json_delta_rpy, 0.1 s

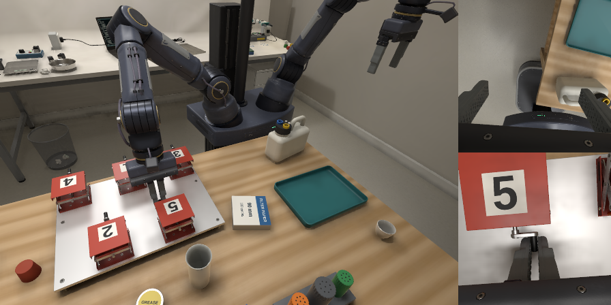R 388 -557 62, 27 -3 -96, -11 -99 0, 8. L 488 116 349, 0 0 -100, 0 -100 0, 110. Base. Camera 811 -661 556, -63 47 -62, 56 83 6

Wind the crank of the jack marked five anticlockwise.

{}
